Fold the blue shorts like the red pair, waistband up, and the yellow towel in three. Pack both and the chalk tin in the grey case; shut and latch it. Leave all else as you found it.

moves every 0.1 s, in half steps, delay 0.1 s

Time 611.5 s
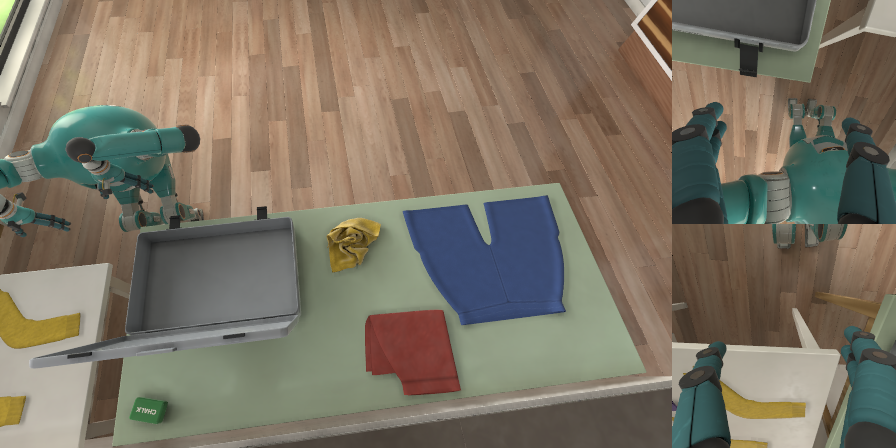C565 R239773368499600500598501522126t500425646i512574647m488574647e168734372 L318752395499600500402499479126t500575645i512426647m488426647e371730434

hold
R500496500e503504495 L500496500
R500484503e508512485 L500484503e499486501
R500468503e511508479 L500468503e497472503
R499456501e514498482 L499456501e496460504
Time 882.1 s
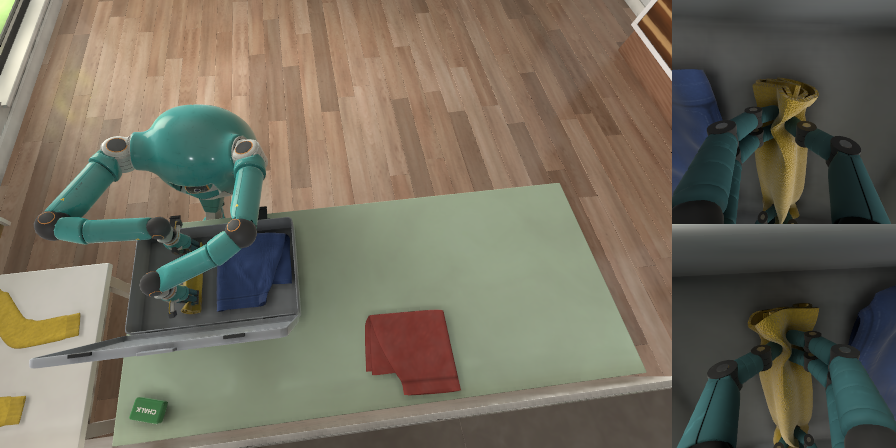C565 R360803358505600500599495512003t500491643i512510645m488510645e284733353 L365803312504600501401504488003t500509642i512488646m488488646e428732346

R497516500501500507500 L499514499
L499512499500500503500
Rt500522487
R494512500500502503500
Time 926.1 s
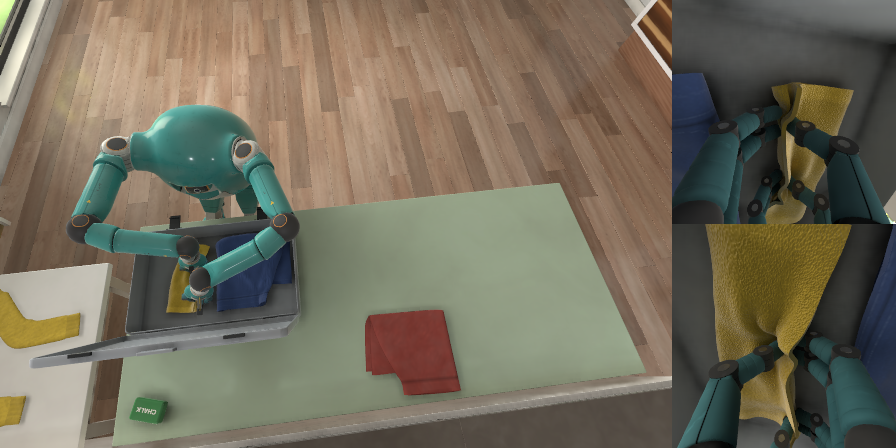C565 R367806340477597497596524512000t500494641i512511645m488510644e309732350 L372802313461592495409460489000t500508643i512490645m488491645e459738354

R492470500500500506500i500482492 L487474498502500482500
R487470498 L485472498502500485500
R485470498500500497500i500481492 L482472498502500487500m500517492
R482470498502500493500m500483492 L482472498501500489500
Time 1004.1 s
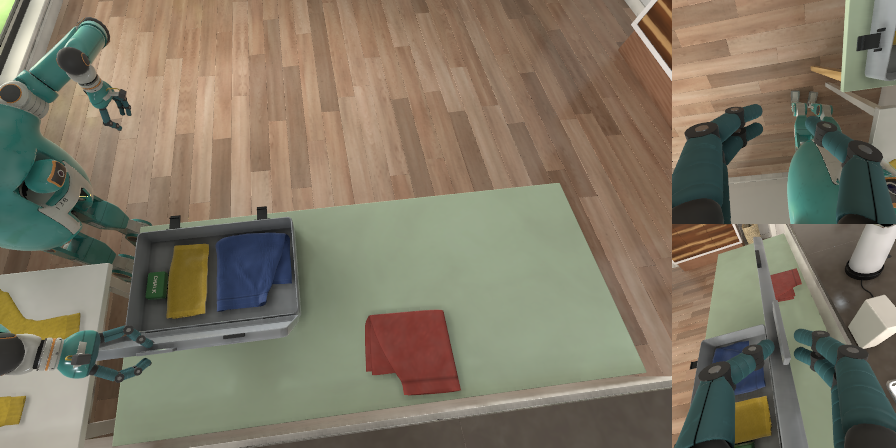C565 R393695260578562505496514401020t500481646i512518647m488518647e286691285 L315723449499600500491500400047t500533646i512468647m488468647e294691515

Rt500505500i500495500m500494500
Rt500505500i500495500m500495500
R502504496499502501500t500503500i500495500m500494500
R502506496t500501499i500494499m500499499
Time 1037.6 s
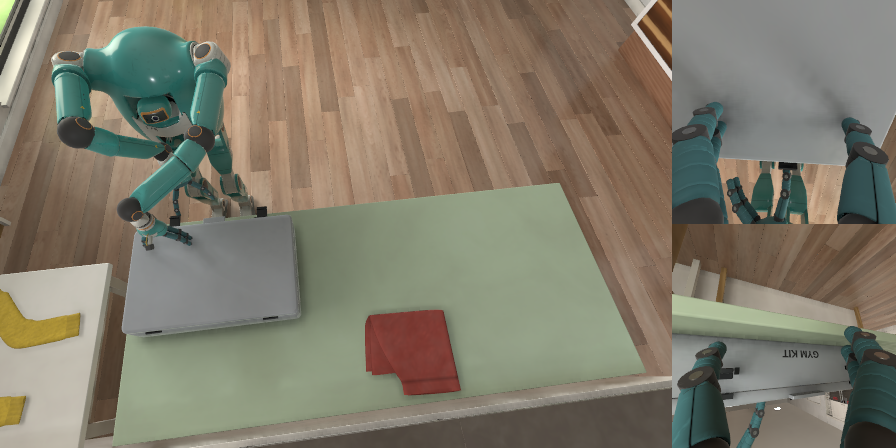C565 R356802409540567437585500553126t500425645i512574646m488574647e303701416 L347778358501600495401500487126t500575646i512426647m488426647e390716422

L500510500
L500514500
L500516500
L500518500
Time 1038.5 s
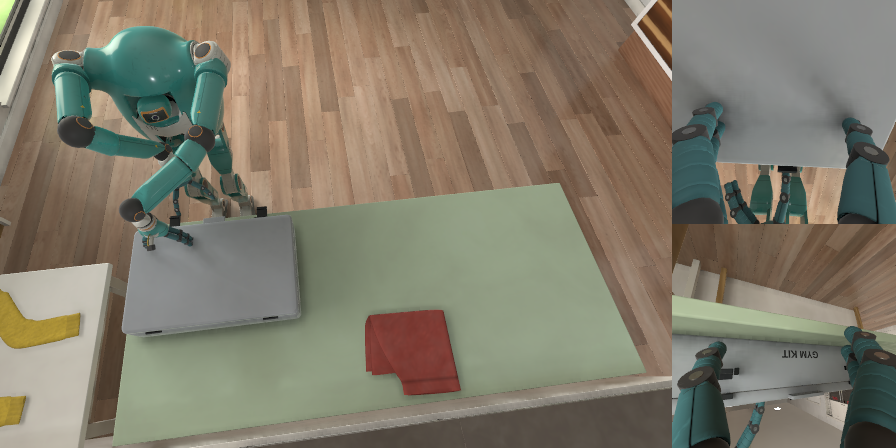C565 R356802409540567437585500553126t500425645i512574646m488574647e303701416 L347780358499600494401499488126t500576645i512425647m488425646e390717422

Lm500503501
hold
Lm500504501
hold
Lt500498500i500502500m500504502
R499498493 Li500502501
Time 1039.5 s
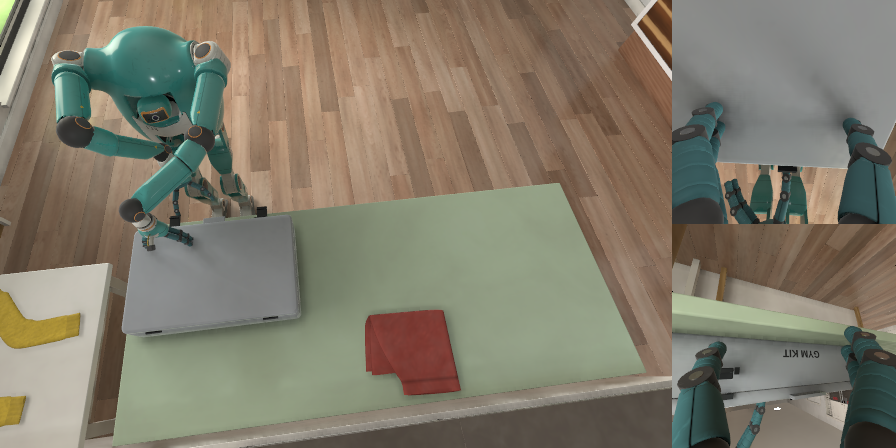C565 R356802408540567437585500553126t500425645i512574646m488574647e303701416 L347780357500600495401499488126t500576645i512426646m488425646e389717422

R501498486 Lt500497501m500506502
R502498485
R502498485 Lt500497502i500502501
R501496486
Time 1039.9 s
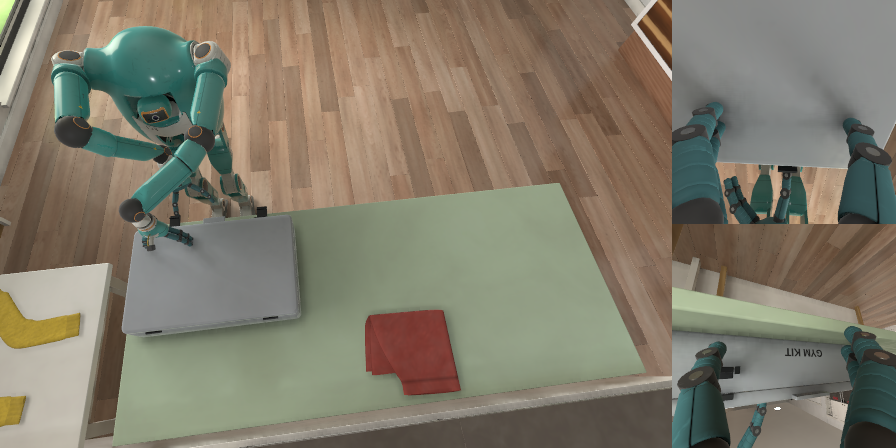C565 R356802405540567437585500553126t500425645i512574646m488574647e302700416 L347780357500600495401499488126t500576645i512426647m488425646e389717422

R501496486499500501500 Lt500496502m500507503
R501494489
R500492492
R499488493t500499500
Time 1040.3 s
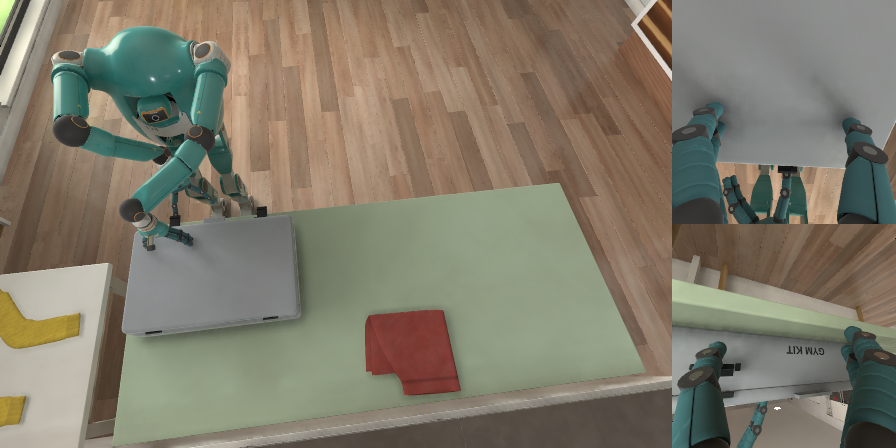C565 R356801404539567437585500553126t500425645i512574646m488574647e301699416 L347780357499600494401499488126t500576645i512426647m488425646e390717422

R500488494 Lm500508503
R500490494
R499492496 Lt500496502
R500490497 L500528500i500503500
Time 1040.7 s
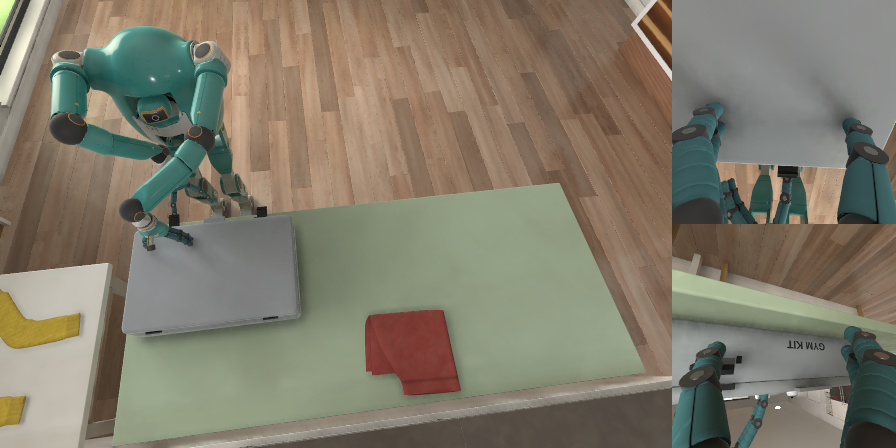C565 R356798403539567436585500553126t500425646i512574646m488574647e301697416 L347780357500600494401499488126t500576645i512426647m488425646e390717422

R502490496 Lt500495502m500509503
R502490496e501486504
R499490496e501486504
R499490496e500486503 Li500501501
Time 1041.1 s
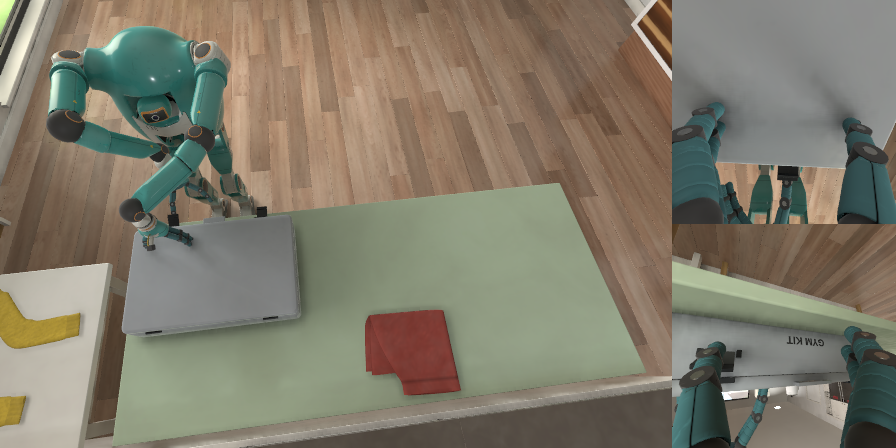C565 R357795403539566437585500553126t500425646i512574646m488574647e300694416 L347780357499600494401499488126t500576645i512427646m488425646e390717422

R499492496
R500490494 Lt500495502i500500501m500510504
R500490494
R500490494
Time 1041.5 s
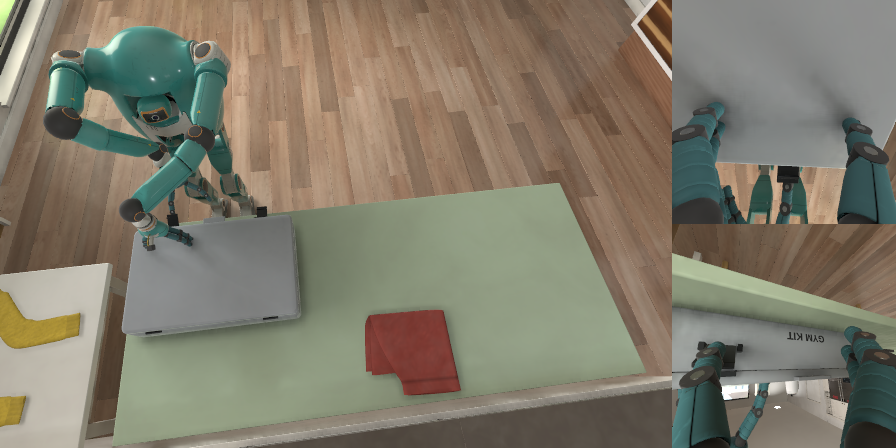C565 R356793402539567437585500553126t500425646i512574646m488574647e300692417 L347780357499600494401499488126t500576645i512427647m488425646e389717422

R500490494 Lt500495502m500511504
R502490493
R502490493 Lt500494502
R500490492t500501500 Lm500512504
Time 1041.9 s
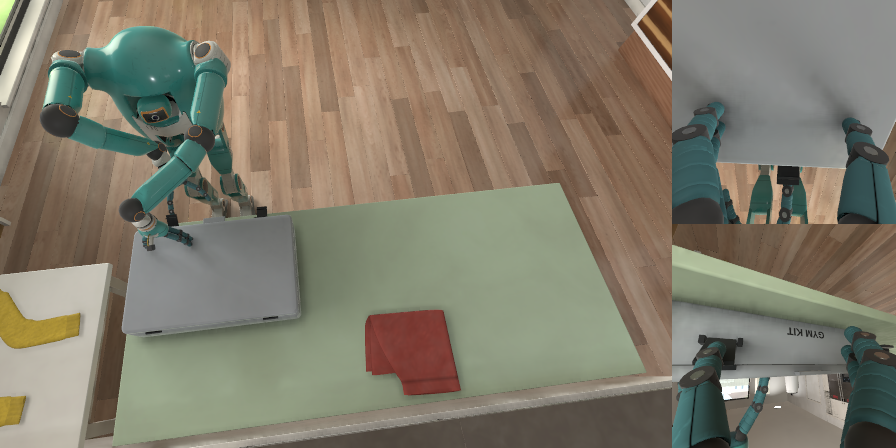C565 R357791402540567437585500553126t500425646i512574646m488574647e299690417 L347780357499600494401499488126t500575645i512427647m488425646e389717422

R499492490
R499492490 Lt500494502i500500499
R502492490
R502492490 Li500499500m500513504
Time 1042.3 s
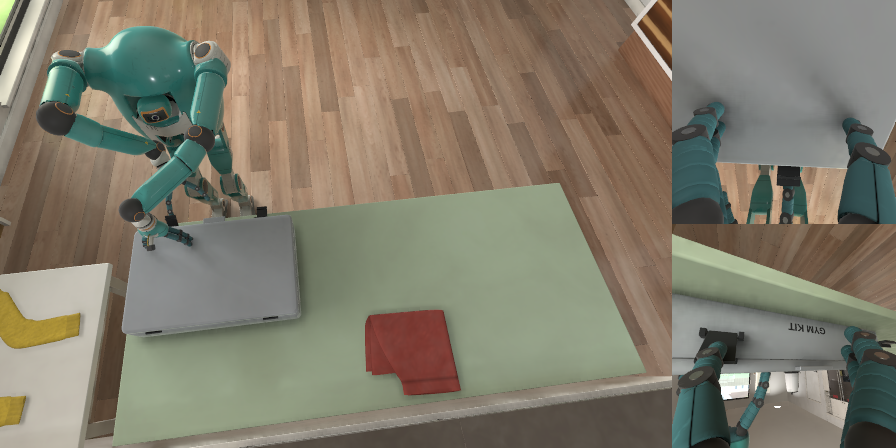C565 R357789401539567437585500553126t500426646i512574646m488574647e298688417 L347780357500600494401499488126t500576645i512427647m488425646e389717422

R501492489t500499500 Li500499500
R501492489
R501494489
R501494489 Lt500493503
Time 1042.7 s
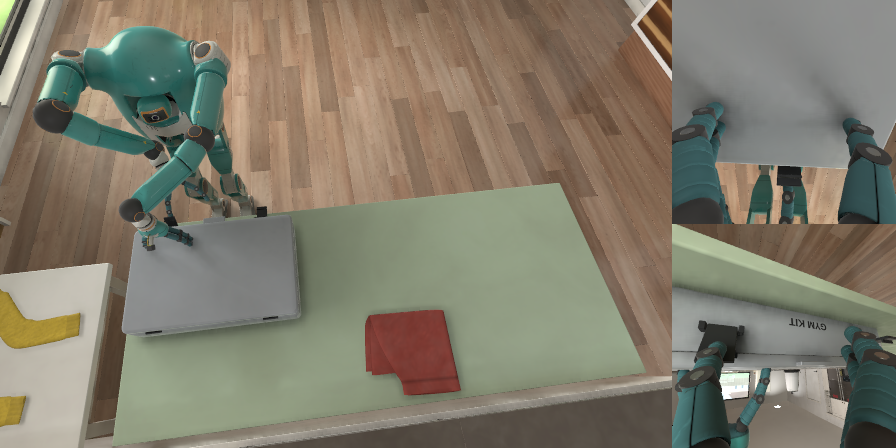C565 R357787399540567437585500553126t500425646i512574646m488574647e297686417 L347780357500600494401499488126t500576645i512426647m488425646e389717422

R501494489 Lm500514504
R501494489t500499499
R501496489 Lm500514505
R501496489
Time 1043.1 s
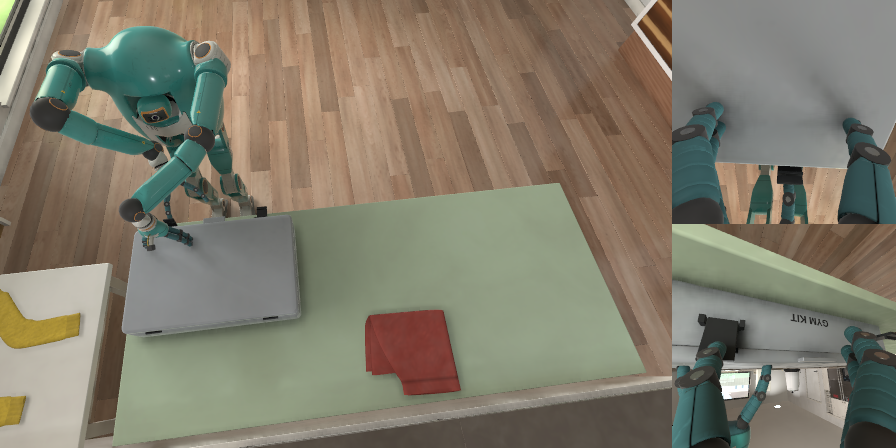C565 R357785397539567437585500553126t500425645i512574646m488574647e296684418 L347780357500600494401499488126t500576645i512426647m488425646e389717422

R499498490 Lt500492503
Lm500515505
Rt500501500
R500502497t500501501
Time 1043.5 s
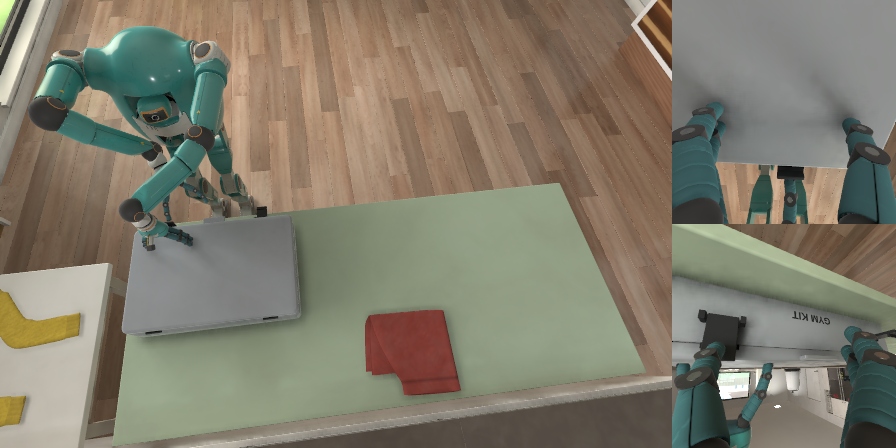C565 R357784396539567437585501553126t500424645i512574646m488574647e296683418 L347780357500600494401499488126t500576645i512426646m488425646e389717422

hold
hold
Lm500516505
R500504494e505498503
Lt500492503
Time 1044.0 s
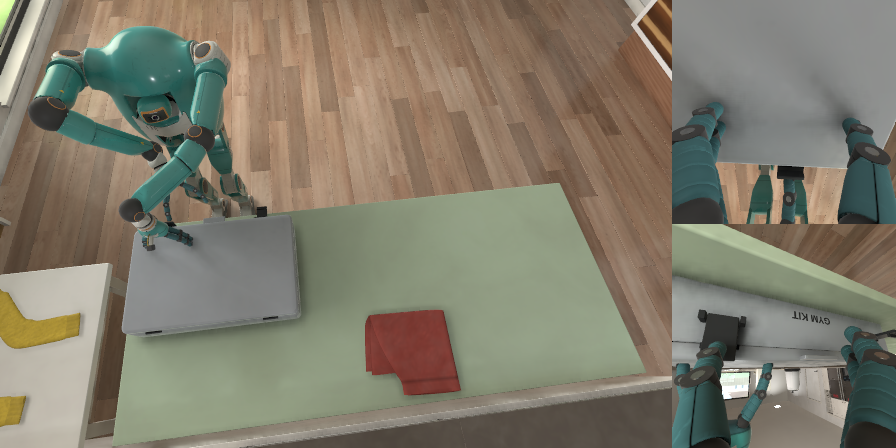C565 R357785396539567437585500553126t500425646i512574646m488574647e296683418 L347780357500600494401499488126t500576645i512426646m488425646e389717422

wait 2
Lt500491503
R500500494 Lt500491504
R500500492 Lm500517506
R502500490
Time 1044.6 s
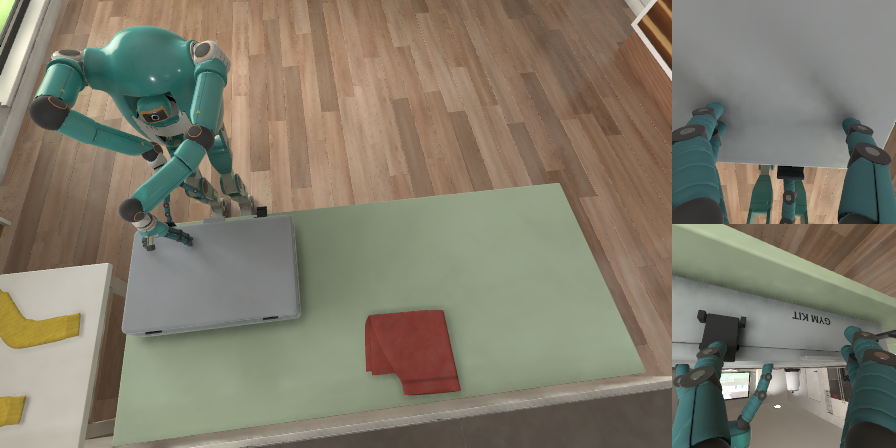C565 R357785396539567437585501553126t500425646i512574646m488574647e296683418 L347780357500600494401499488126t500576645i512426646m488425646e389717423

R500500492
R500500492503500500500 Lm500517505
R500500492 Li500500501
R502500490 Lt500491503
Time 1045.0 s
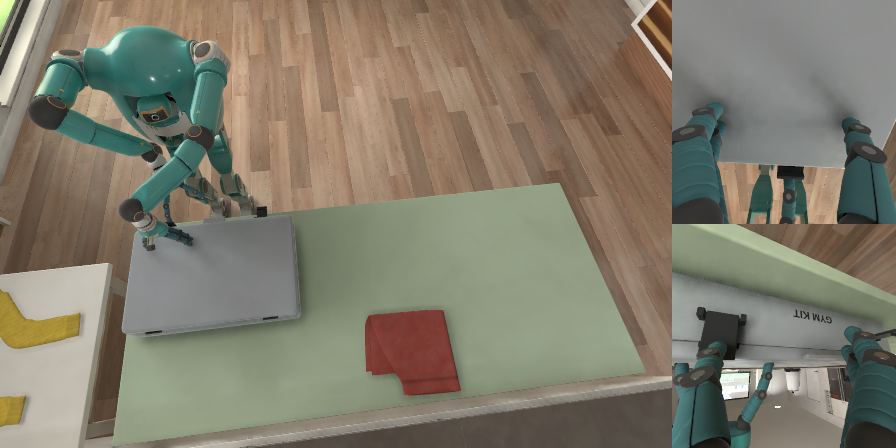C565 R357784394539567437585500553126t500425646i512574646m488574647e296683418 L347779357500600494401499488126t500575646i512426646m488425647e389717423

R501500489 Lm500517505
R502500487
R501500486 Li500501500
R502500485 Lm500518505
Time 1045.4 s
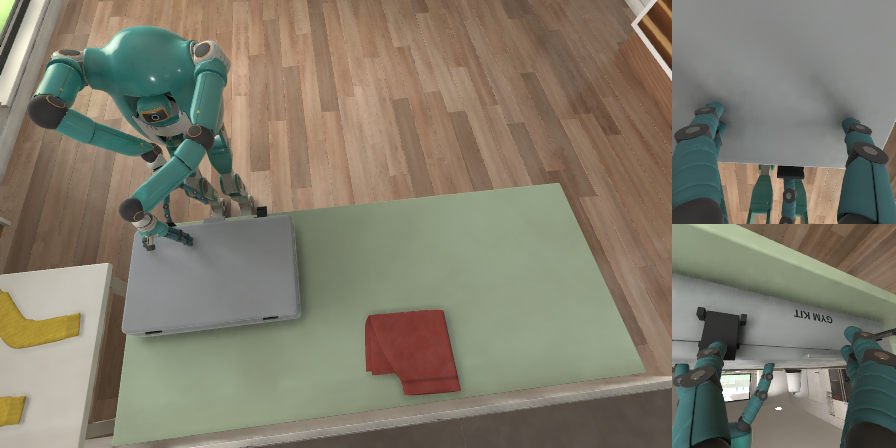C565 R358784394539568437585500553126t500425646i512574646m488574647e296682418 L347779357500600494401499488126t500575646i512426647m488426647e389717422

R502500482t500499499
R502500482
R502500482 Li500501499
R501500480 Lt500490503
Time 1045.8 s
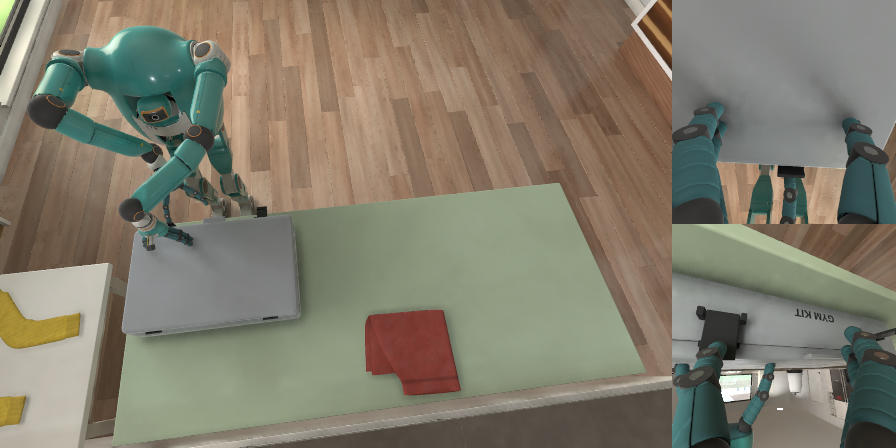C565 R358784393538568437586500552126t500425645i512574646m488574647e296682418 L347779357500600494401499488126t500576645i512426647m488426647e389717422

R503500479
Li500499500
L501530499
Rt500498500
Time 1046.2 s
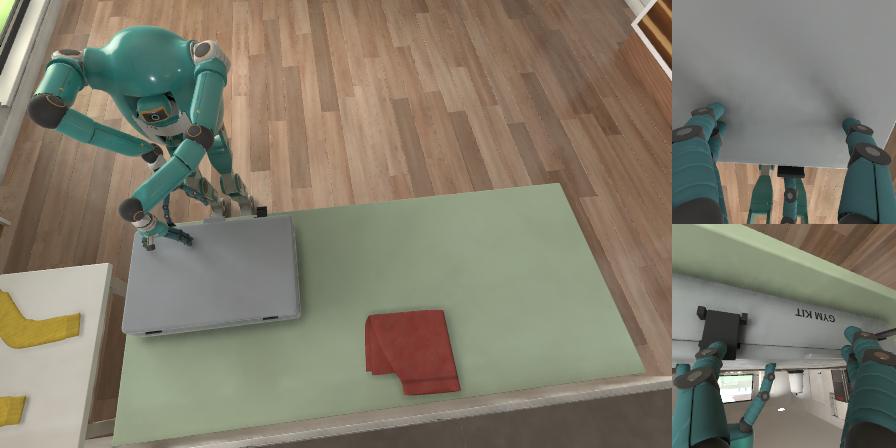C565 R358784393538568437586500551126t500426645i512574646m488574647e296682418 L347779357500600494401499488126t500576645i512426646m488426647e389717423

hold
R501502483
R500506492496492498500 L500524500t500489504
R497510503t500497499 L500518500
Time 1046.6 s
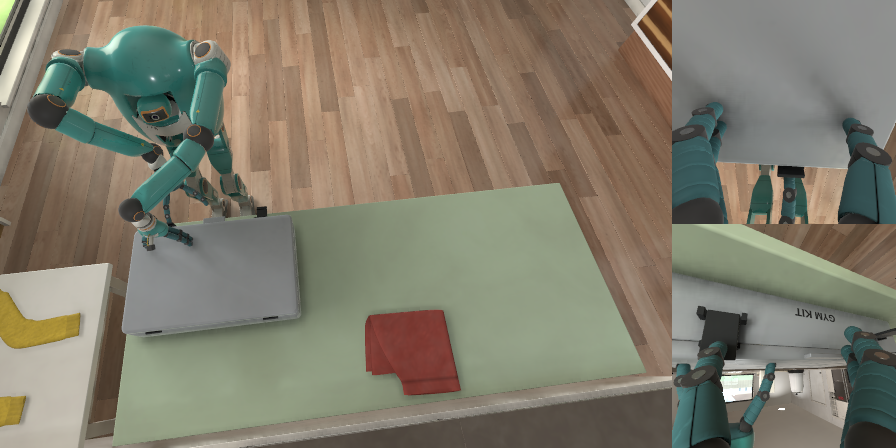C565 R358784393538568437586500551126t500426646i512574646m488574647e296682418 L347779357500600494401499488126t500576645i512426646m488426647e389717423

R495516518497492500500 L500512500503502497500
R494524532499492499500t500499499e506520495 L503506500
R495530542t500501500 L503500500500500497500m500514503
R495536542t500502500 L504498502m500509502
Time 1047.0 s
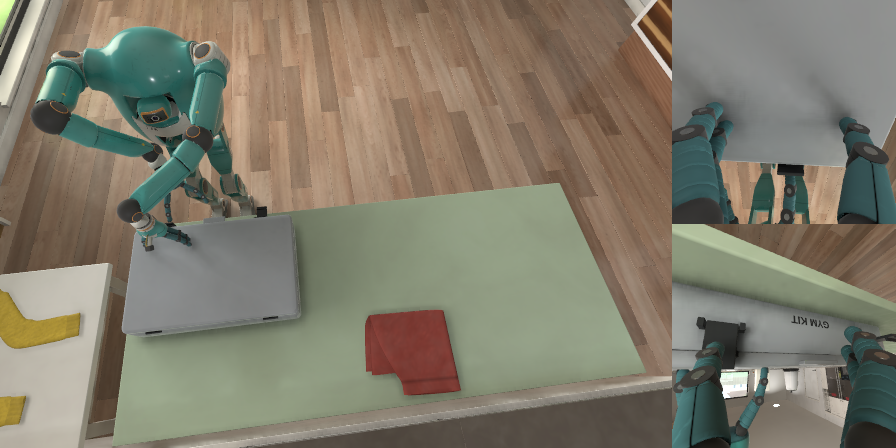C565 R357788398541566437584500555126t500423645i512574646m488574647e296686417 L347779357501600495401500489124t500571647i512426646m488434649e388717422

R496540538 L503496500t500496502m500504501
R495544534 L501494499t500499500m500492498
R496542528 L499496501t500505498m500487496
R497540524e518538502 L499498501t500508497m500487496
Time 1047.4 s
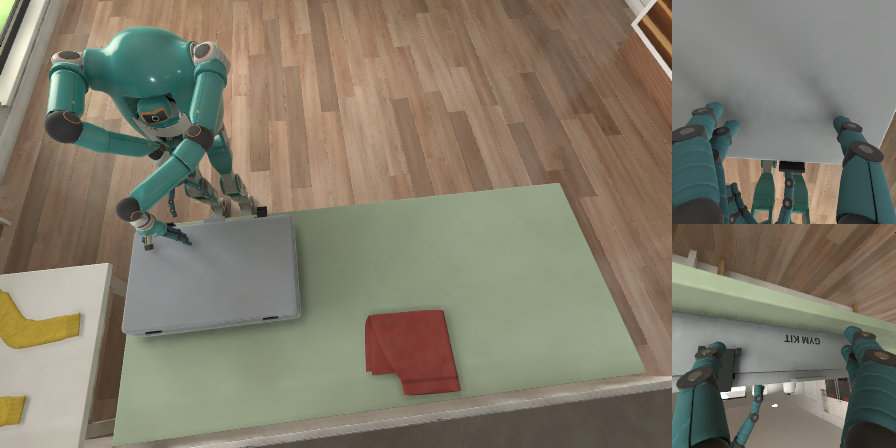C565 R356796406542566437583500555126t500425645i512574646m488574647e299694416 L348777357501600495401501488118t500566649i512426646m488437650e389716422

R499534517 Lt500508497
R499526511 Lm500495499
hold
R499506501
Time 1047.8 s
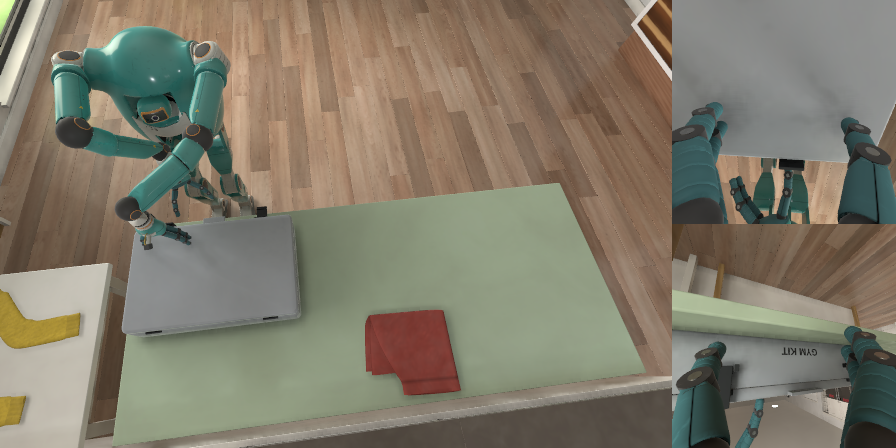C565 R355802409542566437584500555126t500425645i512574646m488574647e302701416 L348777357501600495401501488126t500574646i512426646m488426647e389715422

hold
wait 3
R500502503 L500506500
hold
hold
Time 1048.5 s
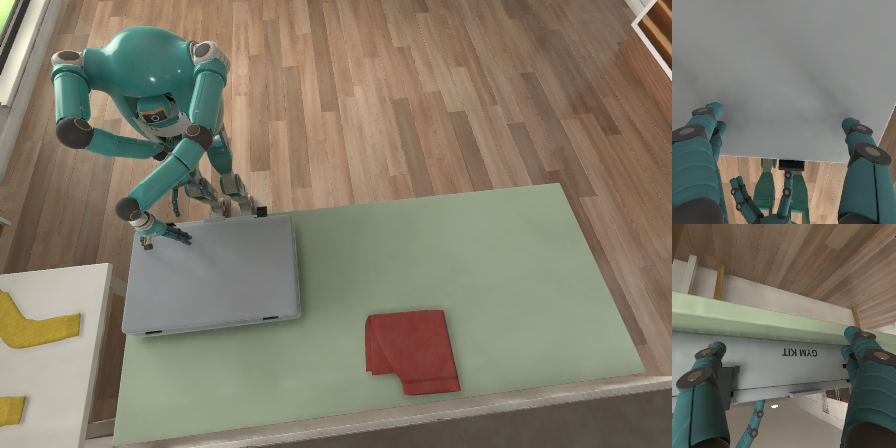C565 R355802409541566437584500555126t500425645i512574646m488574647e302701416 L348777357501600495401501488126t500575645i512426646m488426647e389715422

hold
L500490503
L500478503500498503500
L500482500
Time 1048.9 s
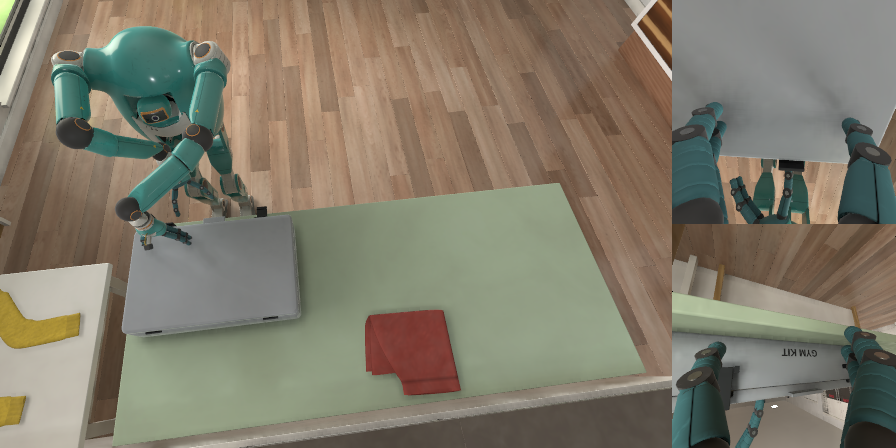C565 R355802409542566437584500555126t500425645i512574646m488574647e302701416 L347776358502600495401501488126t500575645i512426646m488426647e389715422

L500496500
hold
R500502500
hold
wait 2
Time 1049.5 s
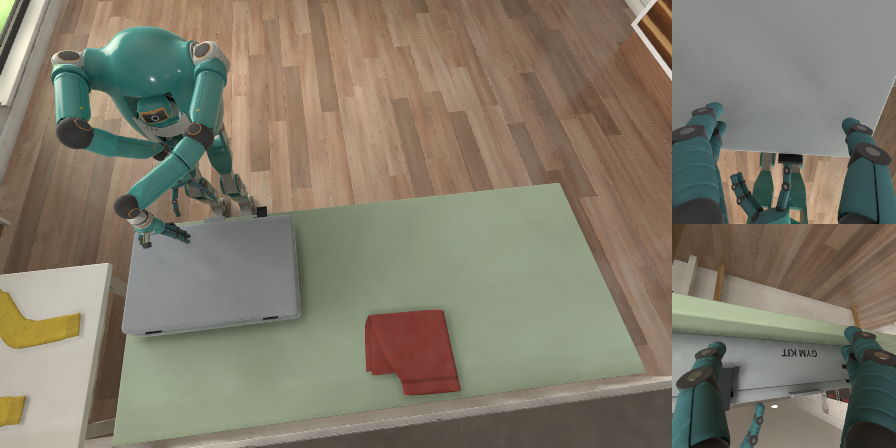C565 R355802409542566437584500555126t500425645i512574646m488574647e302702416 L347774358500600495401500487126t500575645i512426646m488426647e390714422

L500500500
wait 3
B500501500
B500503500
B500507500
B500511500
B500515500
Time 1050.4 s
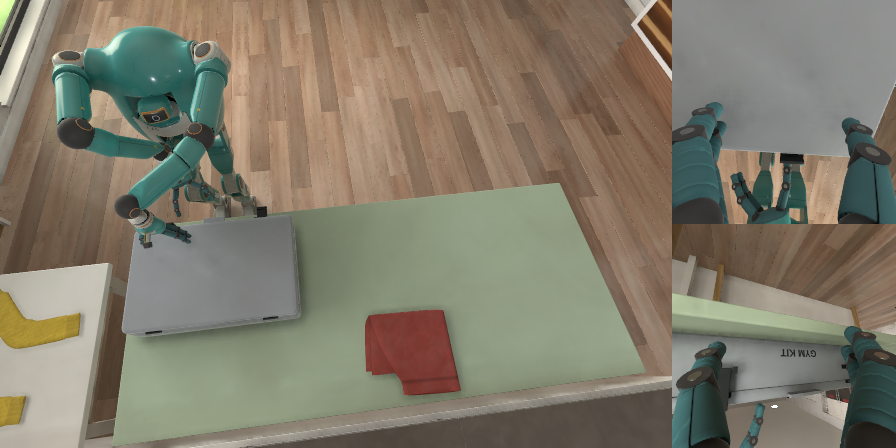C565 R356802409542566437583500555126t500425645i512574646m488574647e304702416 L349774358500600495401500487126t500575645i512426646m488426647e391714422

B499519500
B499522500
B499525500
B500527500
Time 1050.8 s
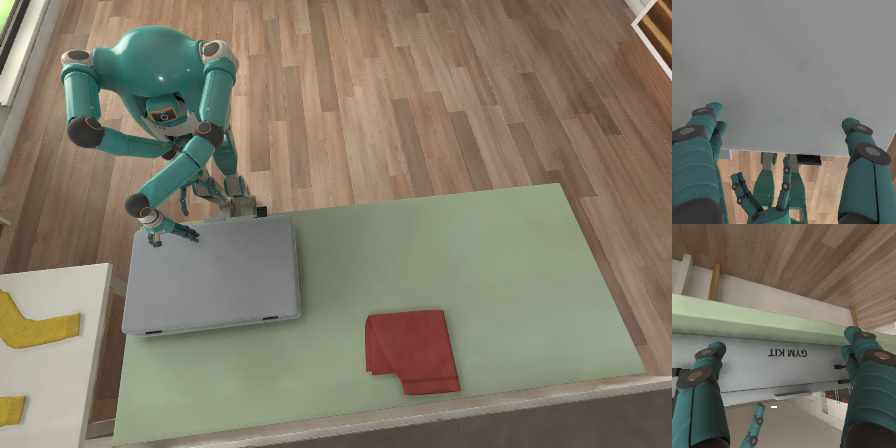C565 R364802411542566437583500555126t500425645i512574646m488574647e311702417 L357774359500600495401500487126t500575645i512426646m488426647e399714423

B500530500
B499532500
B499534500
B499536500
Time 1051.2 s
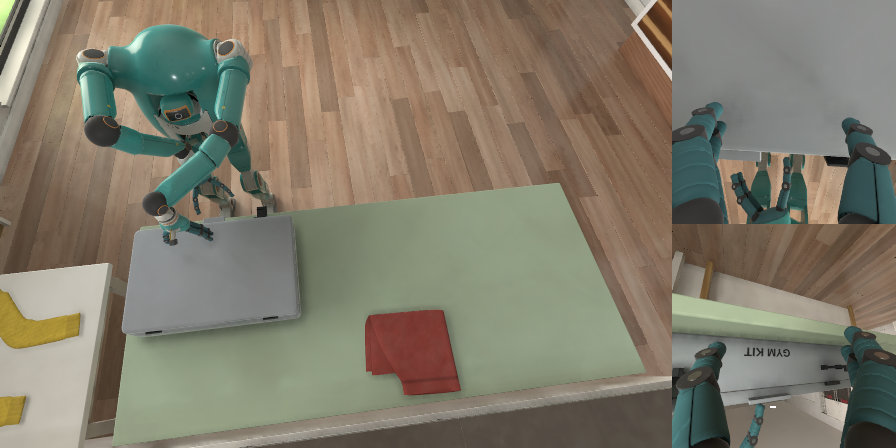C565 R377802412542566437584500555126t500425645i512574646m488574647e324702419 L369774360500600495401500487126t500575645i512426646m488426647e412714425

B499537500
B499538500
B499538500
B499538500
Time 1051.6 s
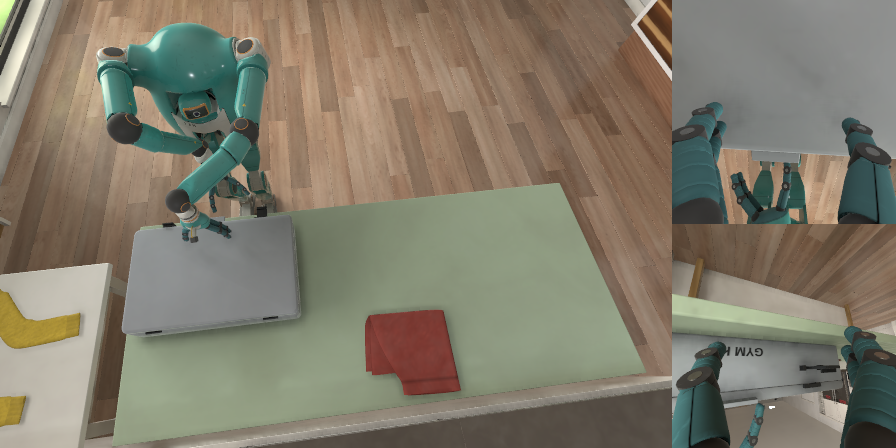C565 R393802414542566437584500555126t500425645i512574646m488574647e340702421 L386774363500600495401500487126t500575645i512426646m488426647e428714427

B500538500
B500537500
B499536501
B499535501
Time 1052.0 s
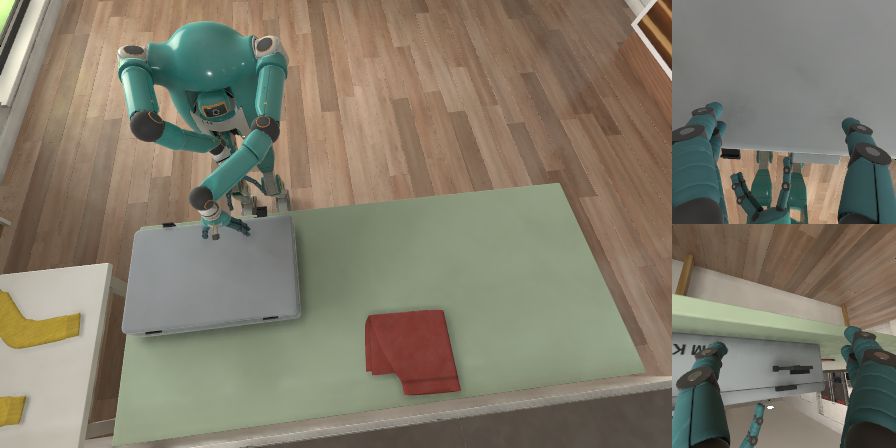C565 R410802416541566437584500555126t500425645i512574646m488574647e357702423 L402774365500600495401500487126t500575645i512426646m488426647e445714429

B499533500
B499531499
B499528500
B500525500
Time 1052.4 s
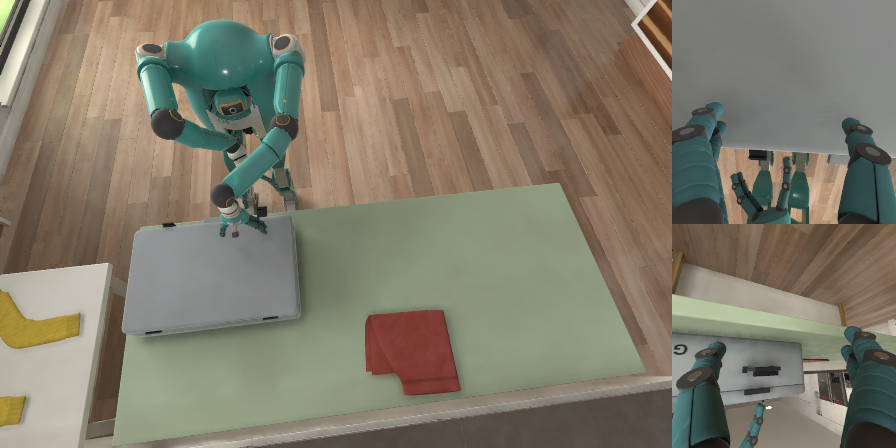C565 R425802418541566437583500555126t500425645i512574646m488574647e371702425 L417774367500600495401500487126t500575645i512426646m488426647e459714431

B500522500
B500519500
B499516500
B499512500
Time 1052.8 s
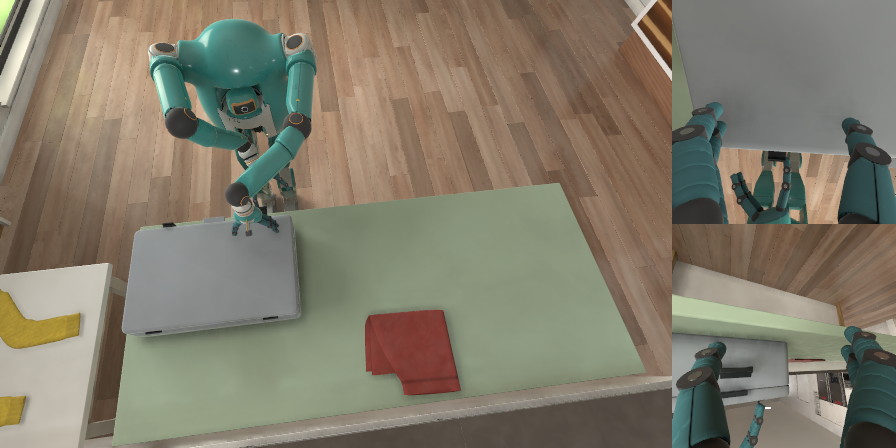C565 R435802419541566437583500555126t500425645i512574646m488574647e381702426 L427774368500600495401500487126t500575645i512426646m488426647e469714432

B500508500
B500505500
hold
hold
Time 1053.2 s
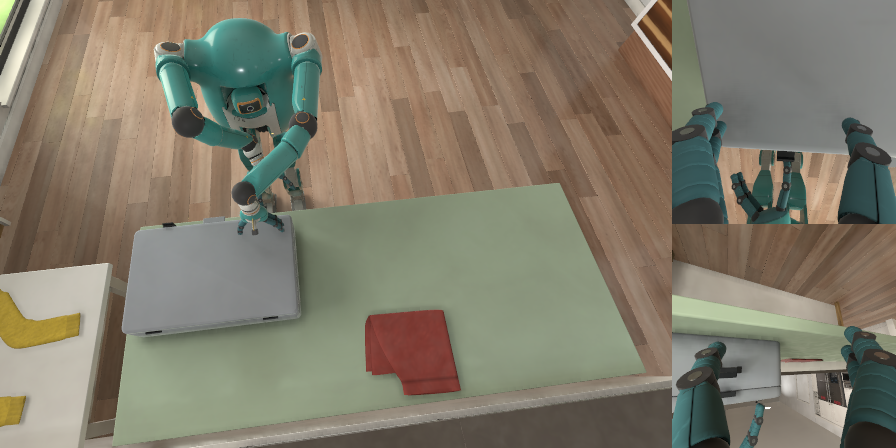C565 R439802420542566437583500555126t500425645i512574646m488574647e385702427 L431774368500600495401500487126t500575645i512426646m488426647e473714433

hold
hold
hold
hold
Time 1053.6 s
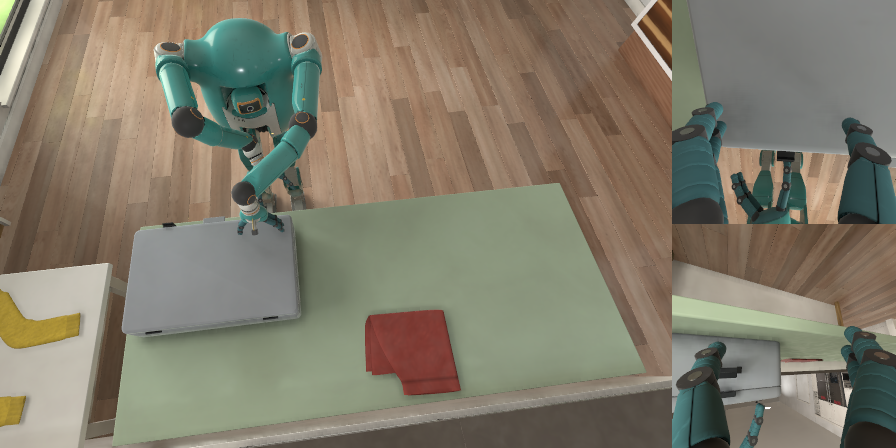C565 R438802420542566437583500555126t500425645i512574646m488574647e385702427 L431774368500600495401500487126t500575645i512426646m488426647e473714433

R501500499 L497504500
L494506500
R503500497501502501500 L490510498
R504500496 L489512497
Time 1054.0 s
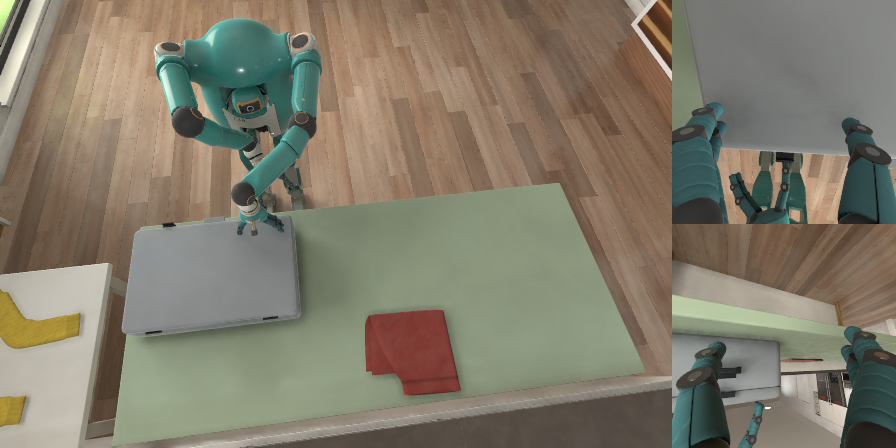C565 R439802420541566437584500555126t500425645i512574646m488574647e386702427 L430775368500600495401500487126t500575645i512426646m488426647e472714433

R504498496500502500500 L490514498
R504500496500502500500 L490514498
R504500496 L492512497
R503500497501502501500 L495508497
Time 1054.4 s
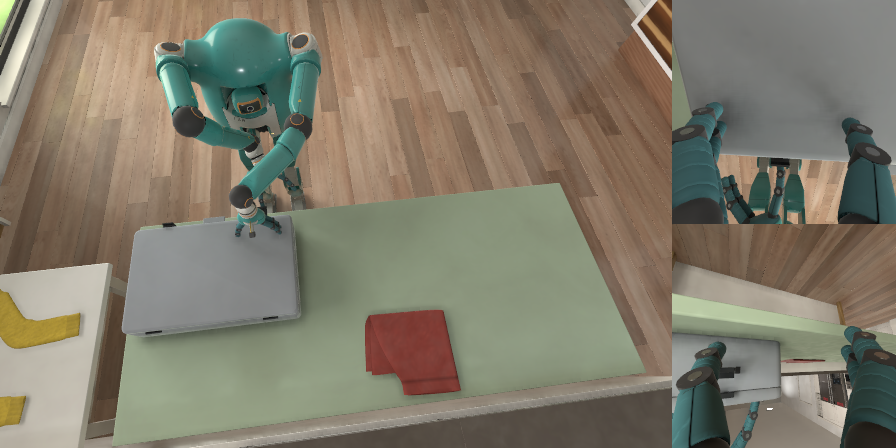C565 R440802419540566437584500554126t500425645i512574646m488574647e386701427 L428778368500600495401500487126t500575645i512426646m488426647e469715433

hold
R500500500500500500500
L500500500
hold
hold
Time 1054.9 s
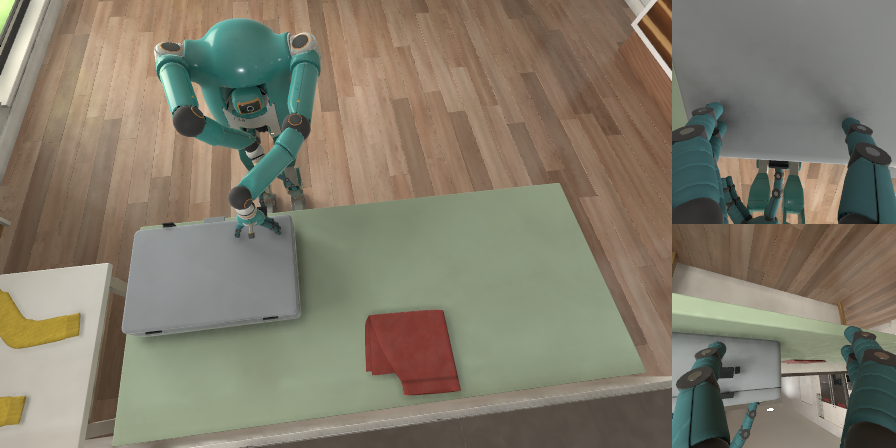C565 R440802419539567437585500553126t500425645i512574646m488574647e386701427 L427778367500600495401500487126t500575645i512426646m488426647e467716433

hold
hold
R500498500 L500498500
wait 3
L500502500
L500506500
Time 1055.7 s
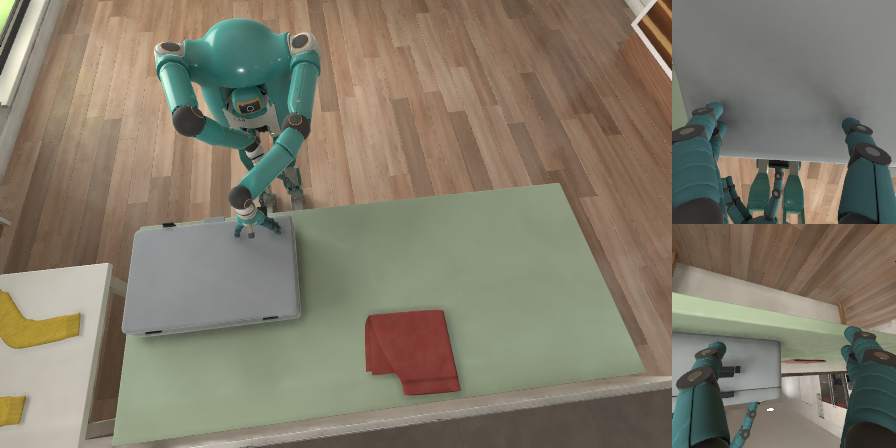C565 R440802419539567437585500553126t500425645i512574646m488574647e386701427 L427778367500600495401500487126t500575645i512426646m488426647e467716433

L500512500
L499514499
L499514499
L500518500m500501500
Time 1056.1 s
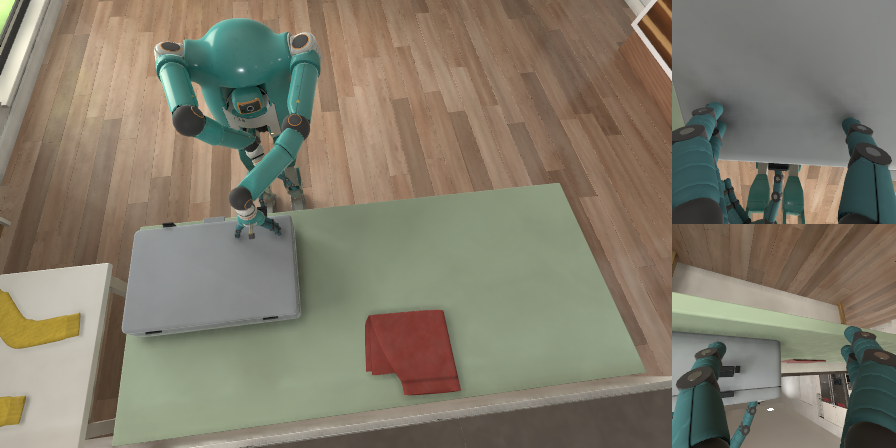C565 R440802419539567437585500553126t500425645i512574646m488574647e386701427 L427779367500600495401499487126t500575645i512426646m488425647e467717433

L500520500500500497500
L501524499
Lt500499501m500502501
hold
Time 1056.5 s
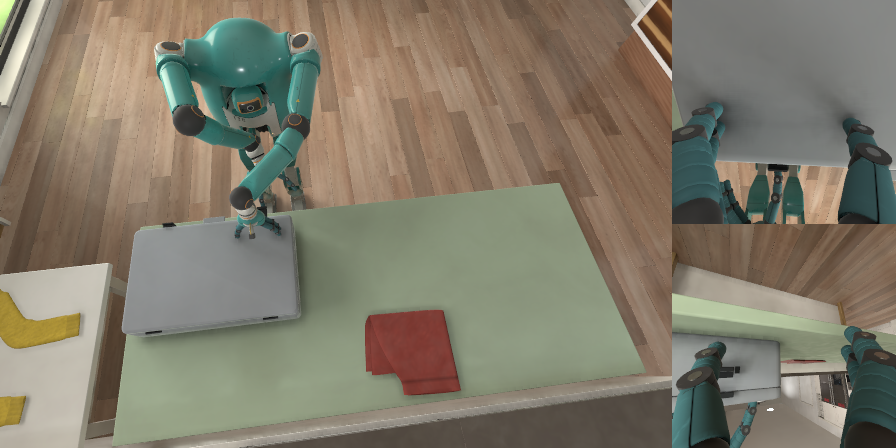C565 R440802419539567437585500553126t500425645i512574646m488574647e386701427 L427780367499600494401499487126t500576645i512426646m488424646e467717434

L500526500m500503501
hold
Li500501501
Lt500498501m500504502
hold
Lm500505502
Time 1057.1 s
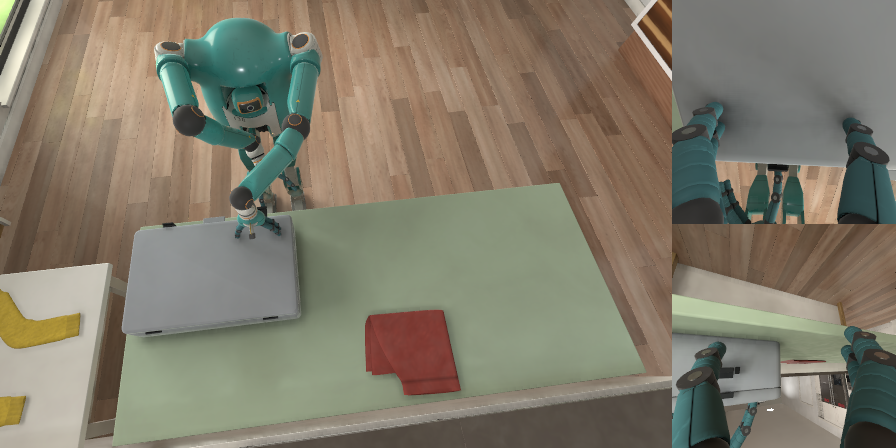C565 R440802419539567437585500553126t500425645i512574646m488574647e386701427 L427780367499600494401499487126t500576645i512425647m488424646e467717433

R500498492 Lm500505502
R501498489 L500524500t500498501
R501498486 Lm500506503
R501498486 Li500502500
R501498486 Lt500497501
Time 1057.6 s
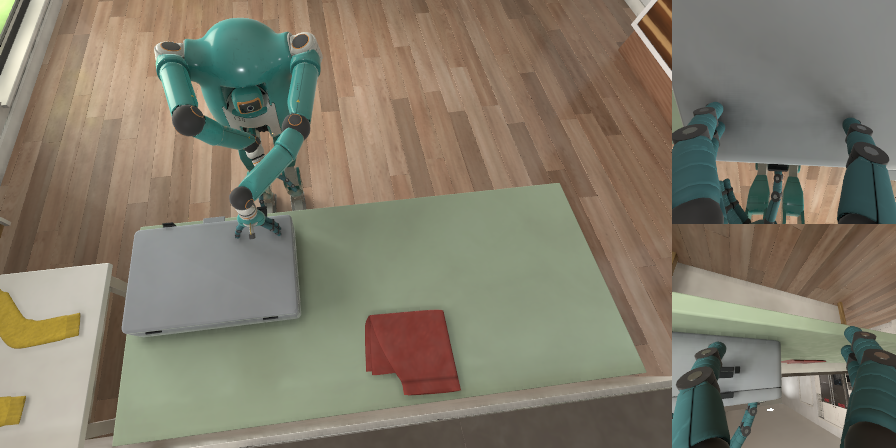C565 R440802418539567437585500553126t500425645i512574646m488574647e386701427 L427780367499600494401499487126t500576645i512426647m488424646e467717433

R501498486
R499498484 Lm500507502
R499498484 Lm500507503
R501496486
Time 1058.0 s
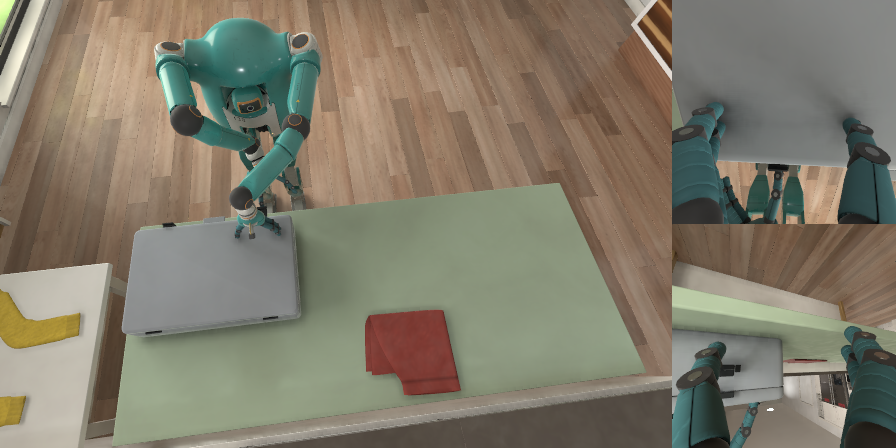C565 R440801415539567437585500553126t500425645i512574646m488574647e385700427 L427780367500600494401499487126t500576645i512426646m488425646e467717433

R501492489 Lt500496502
R500490492 Lm500508503
R500490494
R502490496
